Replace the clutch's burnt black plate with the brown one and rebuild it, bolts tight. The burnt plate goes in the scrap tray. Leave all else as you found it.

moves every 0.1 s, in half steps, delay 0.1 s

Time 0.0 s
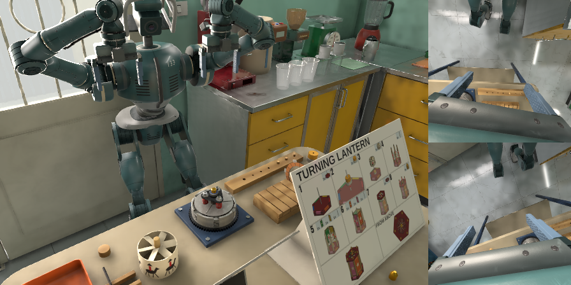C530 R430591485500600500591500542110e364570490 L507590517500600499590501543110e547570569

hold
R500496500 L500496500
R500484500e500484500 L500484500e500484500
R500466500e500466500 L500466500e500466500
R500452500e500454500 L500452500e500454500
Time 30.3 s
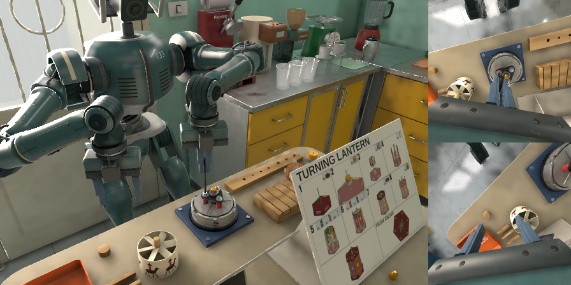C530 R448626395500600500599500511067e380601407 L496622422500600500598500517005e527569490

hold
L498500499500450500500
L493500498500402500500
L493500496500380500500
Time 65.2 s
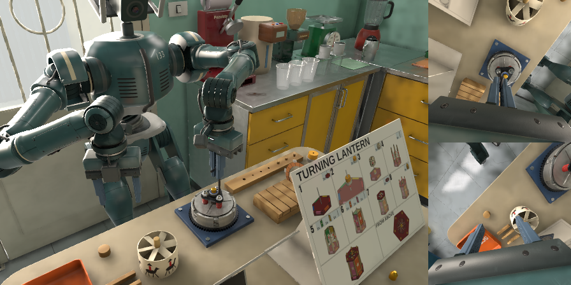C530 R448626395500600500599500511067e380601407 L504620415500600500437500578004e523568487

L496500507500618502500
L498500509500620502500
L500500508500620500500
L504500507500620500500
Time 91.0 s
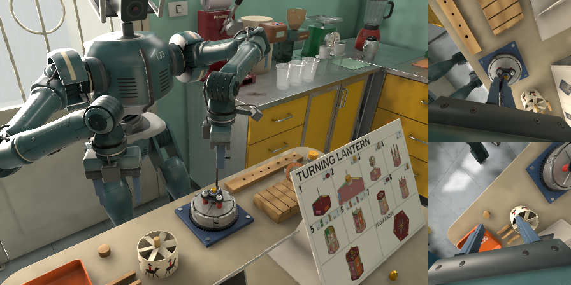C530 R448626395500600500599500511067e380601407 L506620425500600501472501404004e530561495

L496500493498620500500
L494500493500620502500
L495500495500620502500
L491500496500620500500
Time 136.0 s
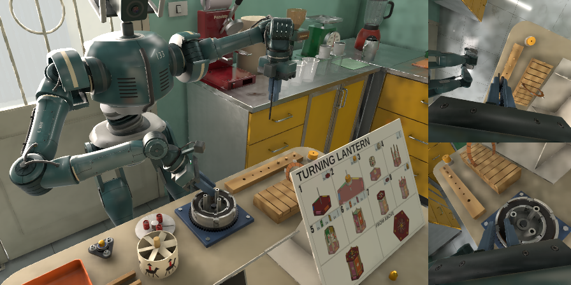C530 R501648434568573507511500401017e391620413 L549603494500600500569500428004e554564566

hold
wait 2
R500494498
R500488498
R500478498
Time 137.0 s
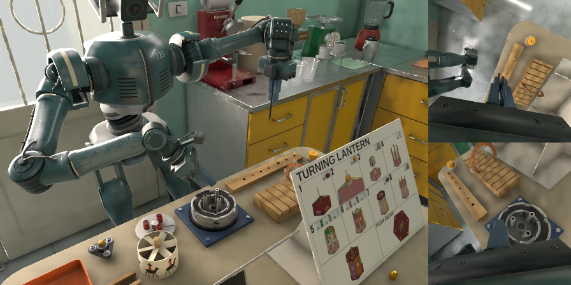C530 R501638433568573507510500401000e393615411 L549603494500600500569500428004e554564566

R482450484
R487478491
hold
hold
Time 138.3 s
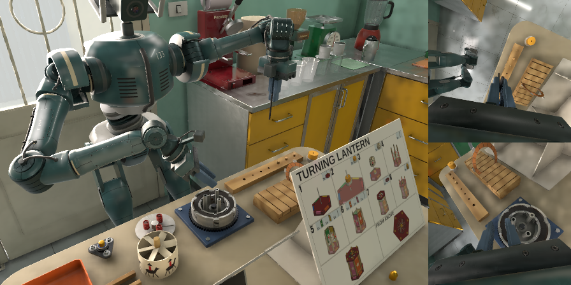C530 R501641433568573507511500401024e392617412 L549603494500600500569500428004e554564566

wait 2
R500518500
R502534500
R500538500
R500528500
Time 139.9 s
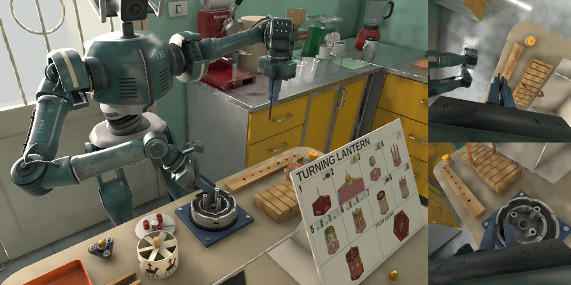C530 R501648434568573507511500401017e391620413 L549603494500600500569500428004e554564566

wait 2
R500500500
R500496500
R500492500
R502490500
R502490500
R500490500
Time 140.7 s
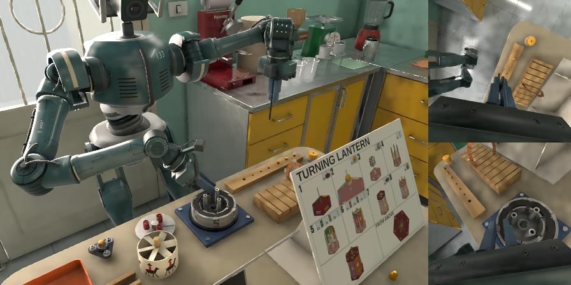C530 R501647434568573507511500401017e392620413 L549603494500600500569500428004e554564566

hold
hold
hold
R500476500
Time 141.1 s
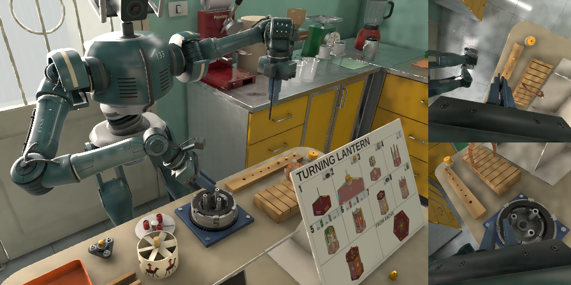C530 R501646434568573507511500401017e392619413 L549603494500600500569500428004e554564566

R500452500
R500438500
R495440497
R476452479
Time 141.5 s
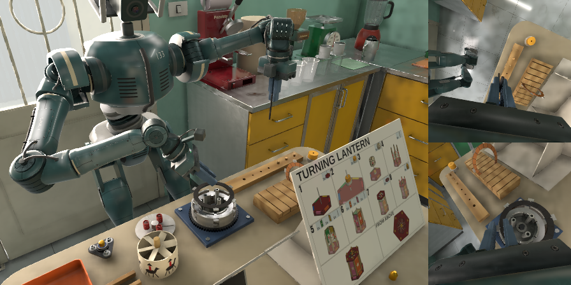C530 R501636433568573507510500401017e394614411 L549603494500600500569500428004e554564566

R455468460
R439482445
R429494438
R424500435
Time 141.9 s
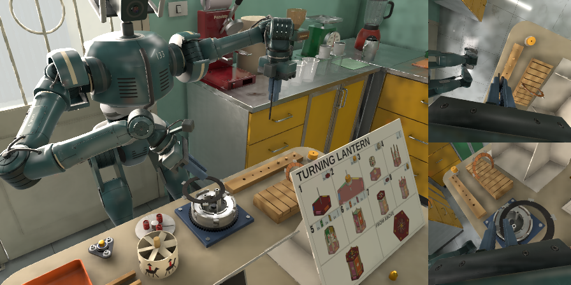C530 R491630424568573507510500401017e380610410 L549603494500600500569500428004e554564566

R423502433
R426502434
R425500432e426476517
R425500432e428472518
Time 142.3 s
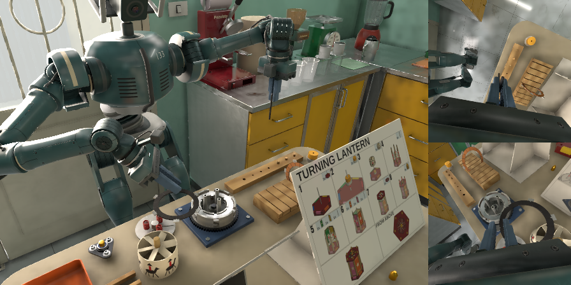C530 R475631410568573507511500401017e363606413 L549603494500600500569500428004e554564567

R423500433
R424502435
R425500432
R425500432
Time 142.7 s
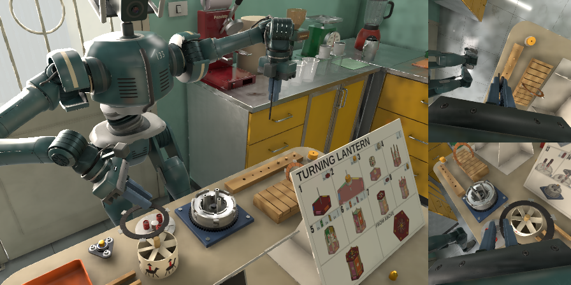C530 R459630396568573507511500401017e350601417 L549603494500600500569500428004e554564566

R425500432
R426504434500502500500
R426510434500506498500
R428522434500516500500
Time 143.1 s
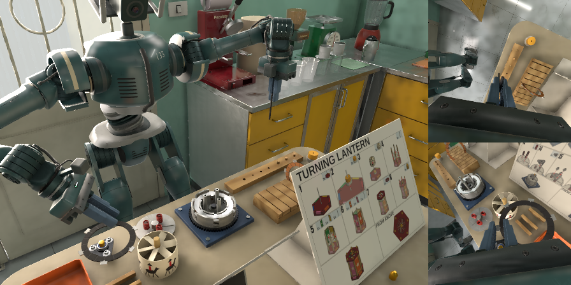C530 R443631382568573507510500400017e343598421 L549603494500600500569500428004e554564566

R432534435500526500500
R442546442500532500500
R453552452500536500500
R464552462500536500500
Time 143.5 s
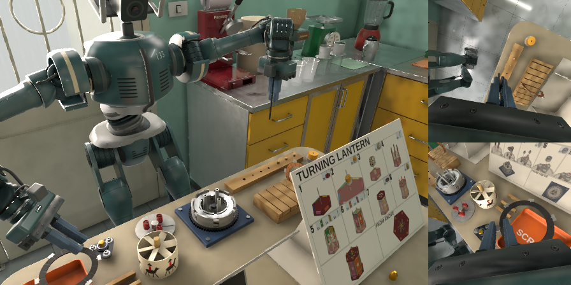C530 R429639369568573494491501400017e337596425 L549603494500600500569500428004e554564566

R472544472498530500500
R484526485498518500500
R495508495
hold
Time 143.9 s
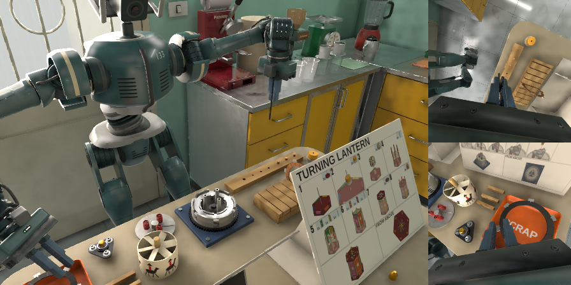C530 R424646364566573481473500404017e335595427 L549603494500600500569500428004e554564566

hold
hold
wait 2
R503516503
R504532507498500500500
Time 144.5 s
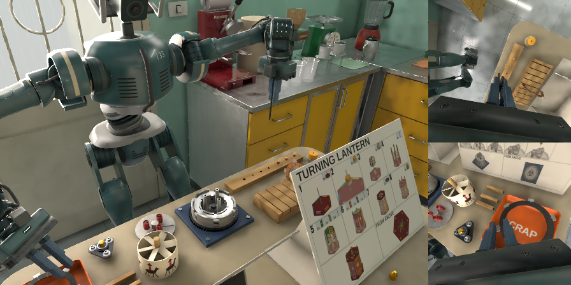C530 R424646364566573481473500404017e335595427 L549603494500600500569500428004e554564566

R503544505
R500546502
R500540500
R500530500
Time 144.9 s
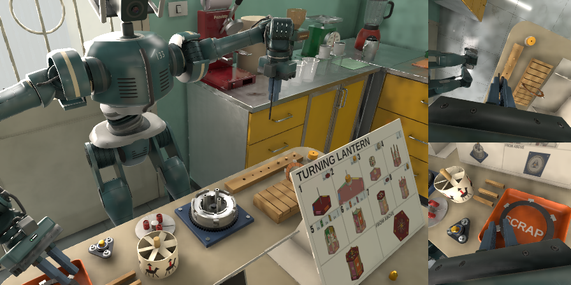C530 R425656365566573481473499404017e336598426 L549603494500600500569500428004e554564566

R500520500
R500512500
hold
hold
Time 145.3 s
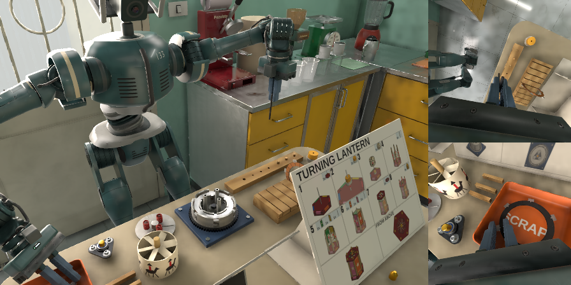C530 R425659365566572481473499404017e337599426 L549603494500600500569500428004e554564566

R498504500500500500515
R498504500500500500506
hold
hold
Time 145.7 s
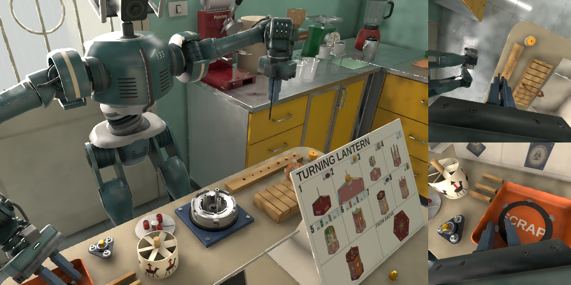C530 R425659365566572480473499404023e337599426 L549603494500600500569500428004e554564566

R500504500
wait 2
R500474500
R500442500
R500410500
R503400503502500500500
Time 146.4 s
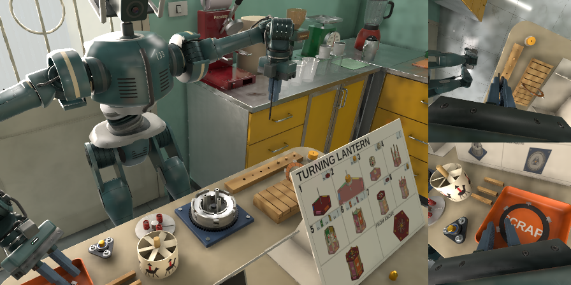C530 R425651365566572481473499404023e335595427 L549603494500600500569500428004e554564566

R522404513510504498500
R548420525519510493500
R575448537528516489500
R592472547534518487500e540522469
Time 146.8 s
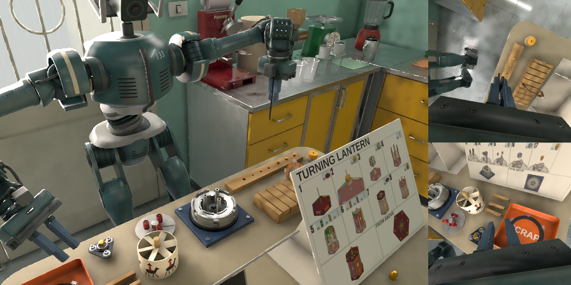C530 R431632369568572484468509406023e338595425 L549603494500600500569500428004e554564566

R599484551538520486500
R601484551538522486500
R601486551538522486500
R601486549538522486500
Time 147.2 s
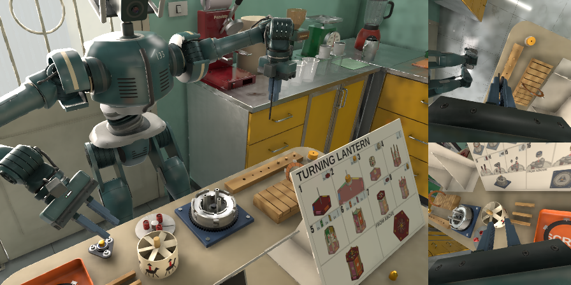C530 R453629379573568492456536418023e349601418 L549603494500600500569500428004e554564566

R599488549538522486500
R599488549538522486500
R601490549536522487500
R601494549536522487500
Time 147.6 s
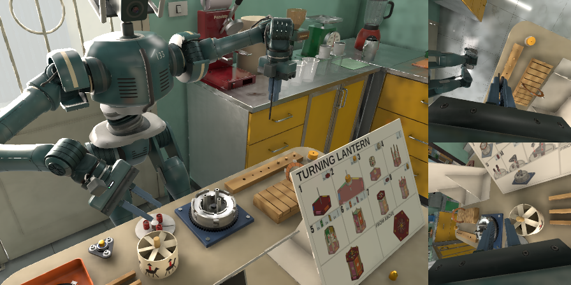C530 R474626390578563498450561439023e363607412 L549603494500600500569500428004e554564566

R601498549536520487500
R600498547536520487500
R600502545536522487500
R602504545534522487500
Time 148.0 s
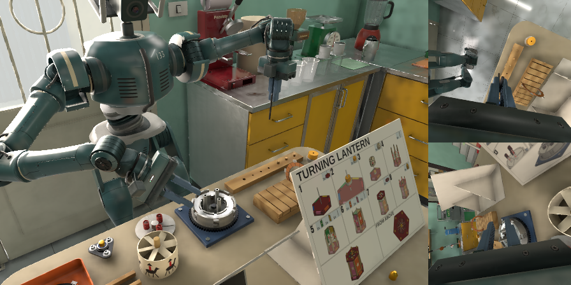C530 R496626400583555501449578465023e380613411 L549603494500600500569500428004e554564566

R602508545534520487500
R600510545532520488500e586528515
R599512543532520488500
R599510543532520488500
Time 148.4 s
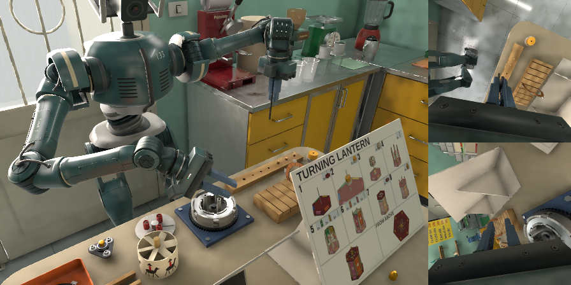C530 R517627409588547501453588493023e399620414 L549603494500600500569500428004e554564566

R599514543534520489500
R599512541534520487500
R601512541532520488500
R599514541531518490500e589520560
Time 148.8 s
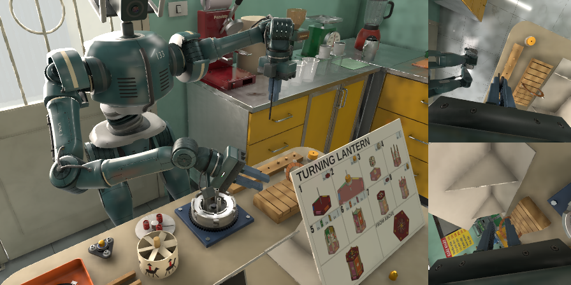C530 R539630419592539499462590521023e418627424 L549603494500600500569500428004e554564566

R596518544527516491500e586510563
R590524546519514493504e578504565
R572526542511508495500
R551524532
